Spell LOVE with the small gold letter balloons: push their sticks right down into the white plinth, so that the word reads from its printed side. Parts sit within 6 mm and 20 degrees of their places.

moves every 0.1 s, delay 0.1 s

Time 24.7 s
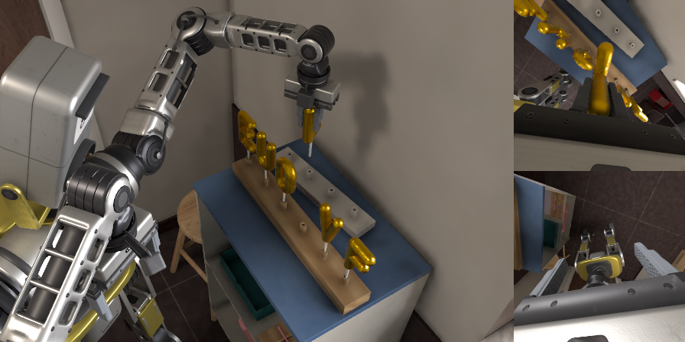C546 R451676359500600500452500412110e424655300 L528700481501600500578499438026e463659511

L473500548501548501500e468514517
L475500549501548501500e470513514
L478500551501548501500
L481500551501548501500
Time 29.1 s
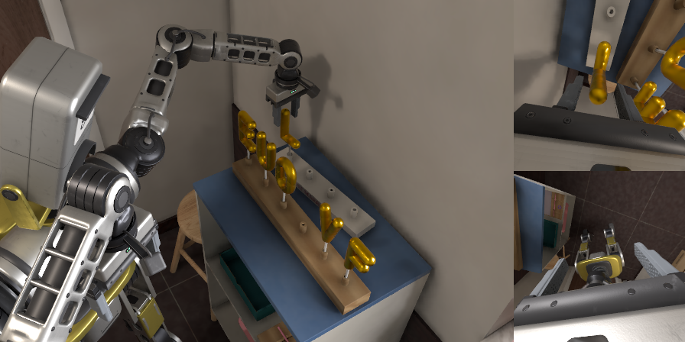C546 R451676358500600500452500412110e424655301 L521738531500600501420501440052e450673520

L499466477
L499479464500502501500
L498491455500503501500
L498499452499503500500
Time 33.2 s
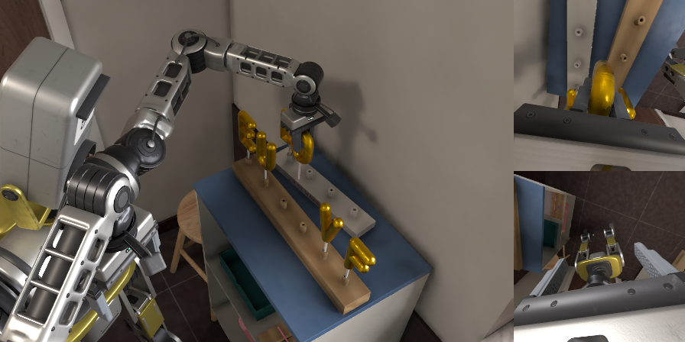C546 R451676358500600500452500412110e424655301 L531735498500600500418499443026e461676517

L523505533501496500500
L520510521501497500500
L512514511
L506509504500499499500
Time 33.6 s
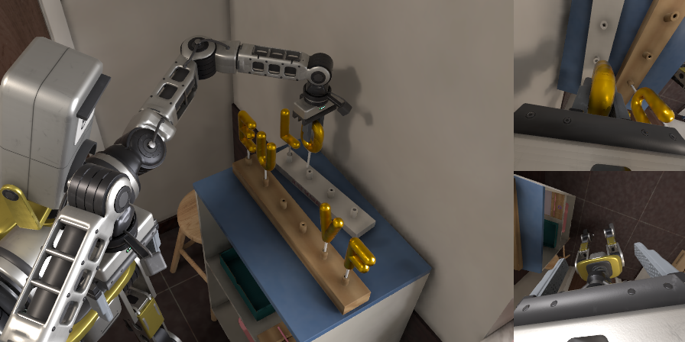C546 R451676358500600500452500412110e424655300 L538740508499600500420499440026e467681516

hold
hold
hold
L500504499500500500507
L500509499
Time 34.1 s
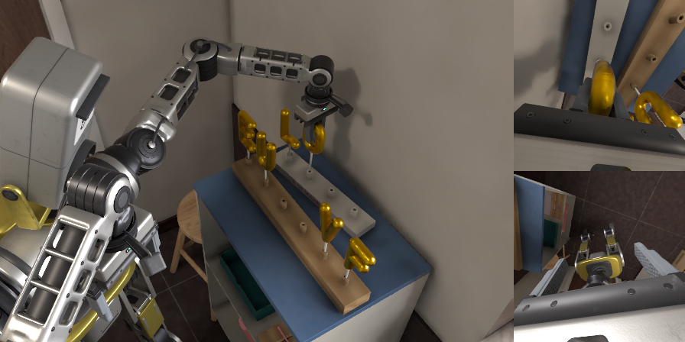C546 R451676358500600500452500412110e424655301 L539740509500600500421500439026e467681516

L500512499
L501513499
L500515500
L500516500
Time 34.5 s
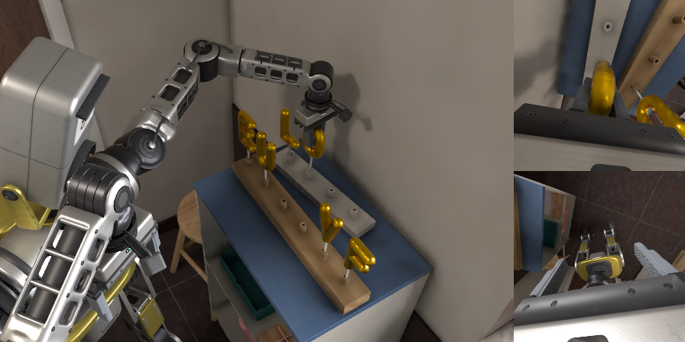C546 R451676358500600500452500412110e424655301 L539746508500600500421500439026e468682516

L500513500
L500509500
L500505500
hold
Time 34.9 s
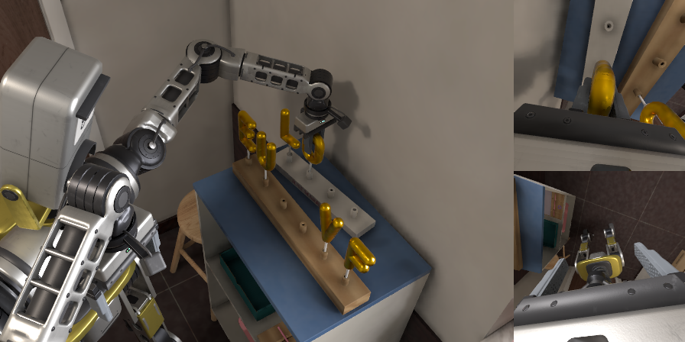C546 R451676358500600500452500412110e424655301 L539750508500600500421500439026e469682516

hold
L500504500500500501526
hold
hold
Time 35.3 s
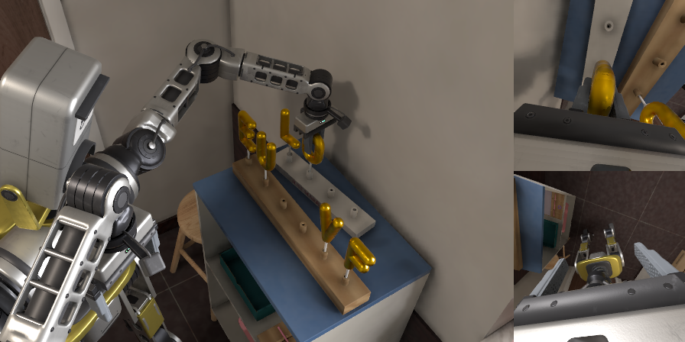C546 R451676358500600500452500412110e424655300 L539750508499600500421499439044e469683516

hold
hold
hold
hold
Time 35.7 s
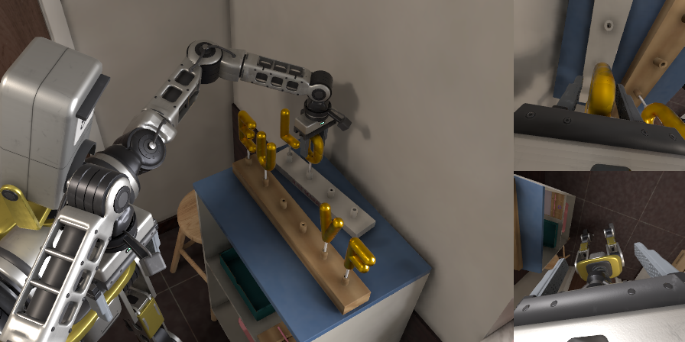C546 R451676358500600500452500412110e424655301 L539751508499600500421499439052e469683516

L500486500
L500471500
L500459500
L500454498
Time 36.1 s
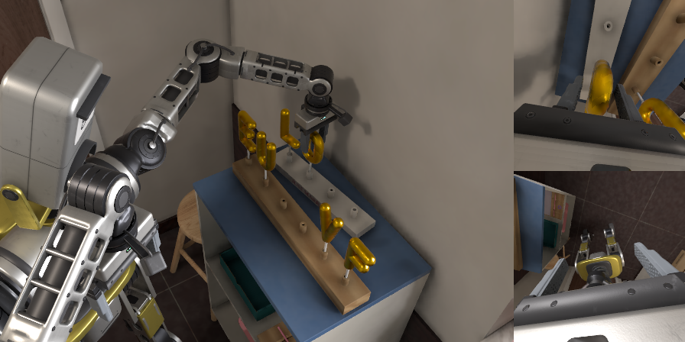C546 R451676358500600500452500412110e424655301 L539743508499600500421499439052e468681516

L500458487
L501467473500501500500
L502481460500502500500
L502493452500503500500
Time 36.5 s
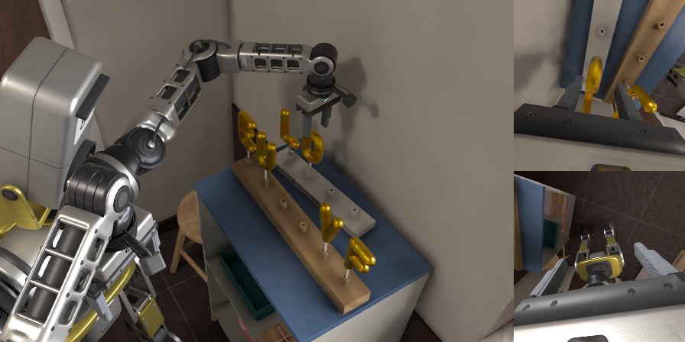C546 R451676358500600500452500412110e424655301 L539726501500600500420500440052e470683515

L502500449500503500500
L502501449500503500500
L501502449500503501500
L501502449500503501500e529525480
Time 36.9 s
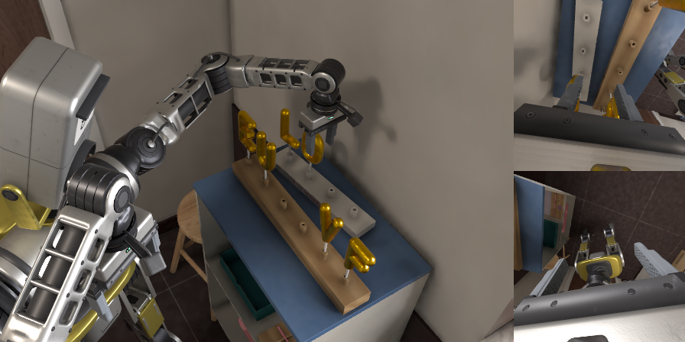C546 R451676358500600500452500412110e424655301 L540726479500600501418500443052e480694510

L502502449499503500500
L502502449499503500500e526515476
L501503449500503500500e526509474
L501501451500504500500e523500476
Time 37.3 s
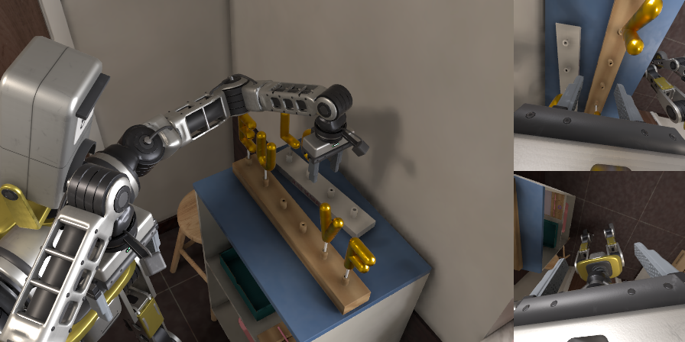C546 R451676359500600500452500412110e424655300 L540727457499600500415500447052e492701499

L501501460e518497480
L501501471500502500500e513495485
L501501485e507498491
L500500495
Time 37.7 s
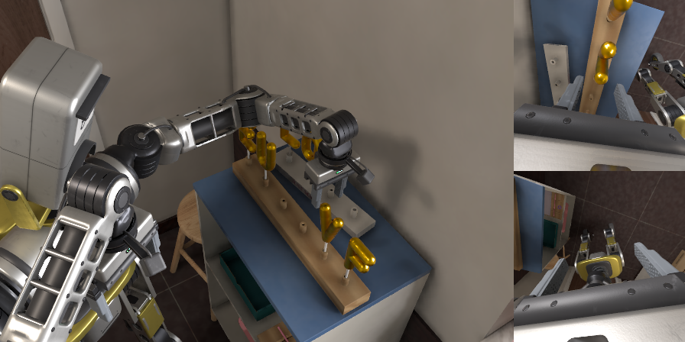C546 R451676358500600500452500412110e424655300 L540727441499600501413500451052e498699492

hold
L500500500499500500500
L500502500
L501513501e495498507
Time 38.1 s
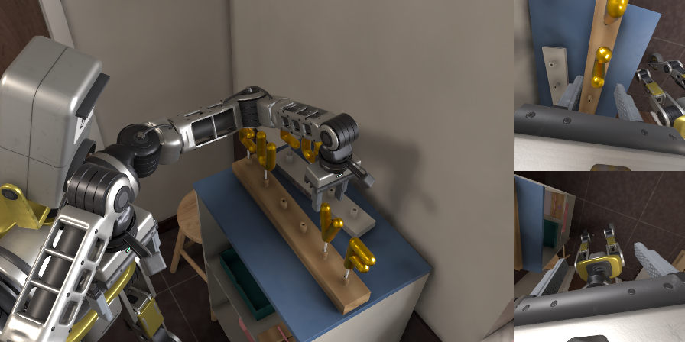C546 R451676358500600500452500412110e424655300 L540727441499600500413500450052e498699492

L501525501499499500500e494499508
L501535501e493505508
L500539500499500500488e493508507
L500532500e495506505
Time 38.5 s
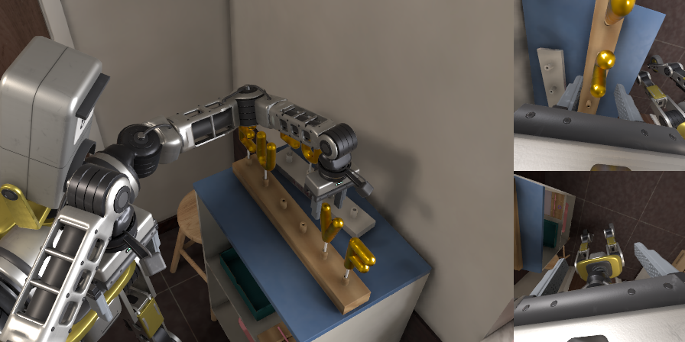C546 R451676358500600500452500412110e424655300 L541739441499600499414499450052e495701495

L500520500
L500509500
hold
hold
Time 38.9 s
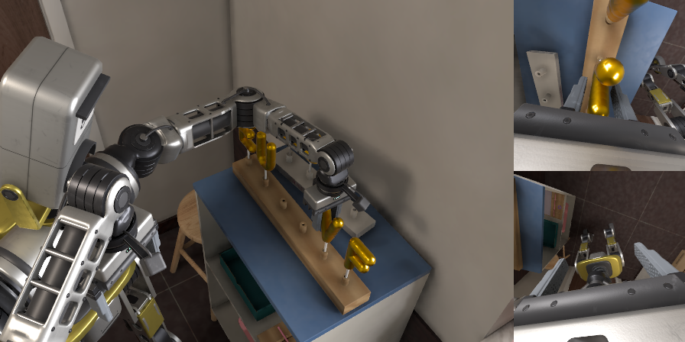C546 R451676358500600500452500412110e424655300 L541746441499600499413499450040e495702496

L500500500500500500460
hold
hold
hold
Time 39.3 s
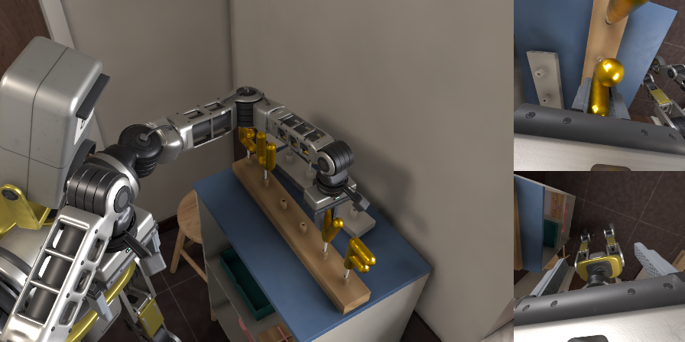C546 R451676358500600500452500412110e424655300 L541746441499600499413499450026e495702496

hold
hold
L500492500
L500483500
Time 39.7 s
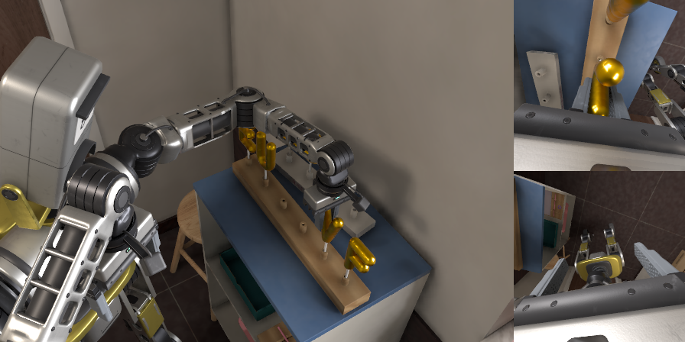C546 R451676358500600500452500412110e424655300 L541745441499600499413499450026e495702496

L499475500
L502473502
L513478512501499500500
L523486524500498500500
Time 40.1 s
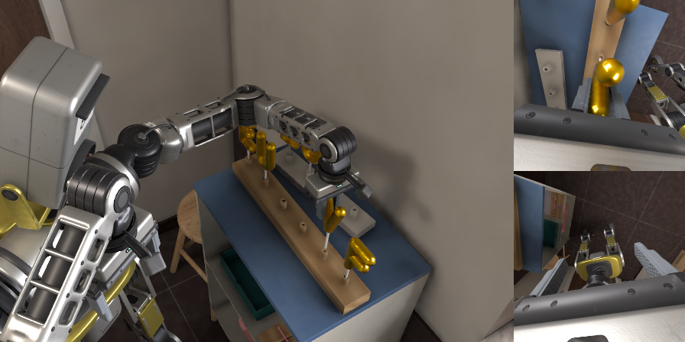C546 R451676358500600500452500412110e424655300 L543735443500600499414499450026e496700495

L518495538500497500500
L506501549500497499500
L495504553500497499500
L489504553500497499500
